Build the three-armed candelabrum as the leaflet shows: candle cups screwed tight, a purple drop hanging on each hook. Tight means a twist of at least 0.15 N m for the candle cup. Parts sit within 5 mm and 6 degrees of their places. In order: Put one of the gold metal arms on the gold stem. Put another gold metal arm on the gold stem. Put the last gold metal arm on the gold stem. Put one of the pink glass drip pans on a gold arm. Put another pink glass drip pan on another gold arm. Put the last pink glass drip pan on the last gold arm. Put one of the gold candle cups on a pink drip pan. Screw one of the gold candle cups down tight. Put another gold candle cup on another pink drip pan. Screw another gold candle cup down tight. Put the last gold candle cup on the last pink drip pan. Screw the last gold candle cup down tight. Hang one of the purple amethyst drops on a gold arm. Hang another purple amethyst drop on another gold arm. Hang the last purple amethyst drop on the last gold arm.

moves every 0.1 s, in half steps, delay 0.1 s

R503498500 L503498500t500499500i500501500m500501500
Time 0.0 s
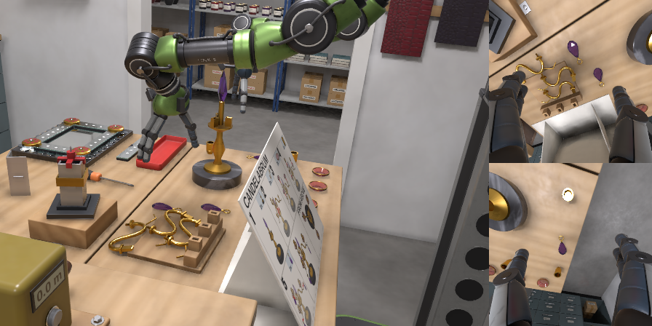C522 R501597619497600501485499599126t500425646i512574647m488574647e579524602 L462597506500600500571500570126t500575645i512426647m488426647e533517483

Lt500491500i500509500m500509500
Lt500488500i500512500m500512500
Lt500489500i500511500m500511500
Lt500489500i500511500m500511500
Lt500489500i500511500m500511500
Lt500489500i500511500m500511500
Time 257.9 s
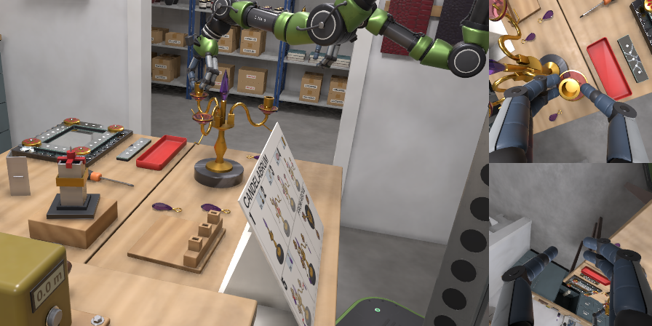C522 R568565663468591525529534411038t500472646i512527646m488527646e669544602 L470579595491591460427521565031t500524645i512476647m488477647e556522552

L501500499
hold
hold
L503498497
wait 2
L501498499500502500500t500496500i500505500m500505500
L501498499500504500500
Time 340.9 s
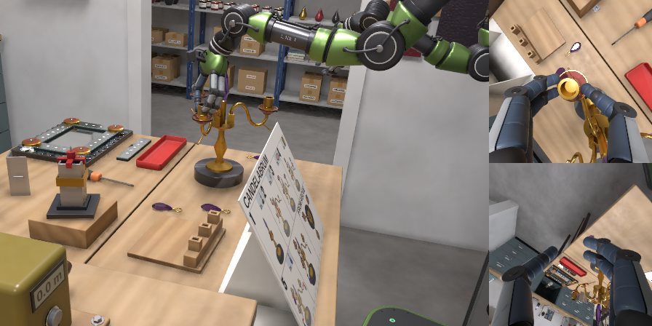C522 R568565635464591519544535417038t500472646i512527646m488527646e678544593 L477580540491593464429519568031t500525645i512476647m488477647e576526516

L501496501499454501500
hold
hold
hold
hold
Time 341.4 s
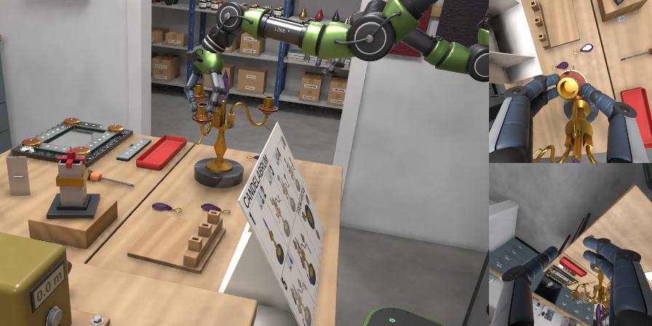C522 R568565635464591519544535417038t500472646i512527646m488527646e678544593 L477579540498593462417519552031t500525645i512476647m488477647e574523519

hold
Lt500496500i500505500m500504500
L501498499500504500500i500506500m500505500
L501498499500508500500t500496500m500505500
L504498499500522500500t500496500i500501499m500505500
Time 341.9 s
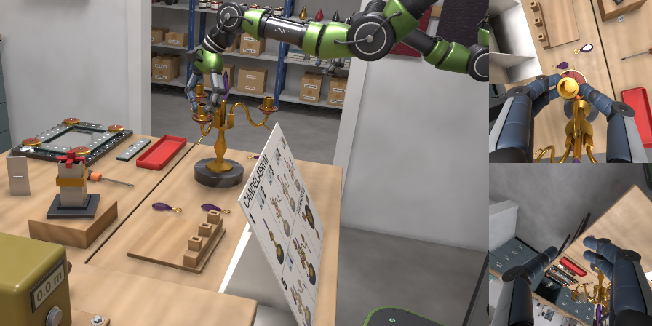C522 R568565635464591519544534417038t500472646i512527646m488527646e678544593 L477580540497593462418519554024t500521645i512480647m488481647e574524518

L507498499501558501500t500499500i500502499m500501500
L509498498501600501500t500497499i500505498m500502499
L510498496503630503500t500494498i500508498m500504498
L509498495501644504500t500493497
L507498496503648506500t500492497i500508498m500504498
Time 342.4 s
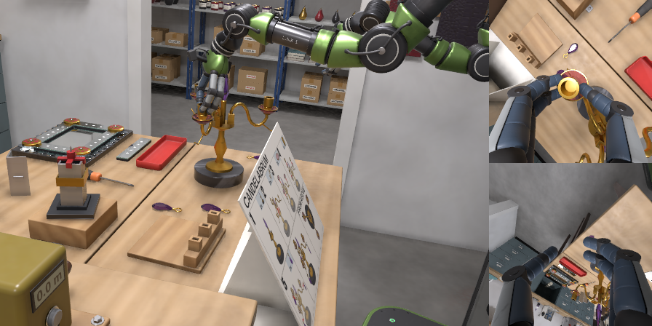C522 R568565635464591519544534417038t500472646i512527646m488527646e678544593 L478580540474593473469519593021t500520645i512481647m488483646e581530512

L504498496504648504500t500491497m500505499
L503498495503648503500
L503498495503648503500i500508498
L502498493503650503500i500509497
L502498493503648500500
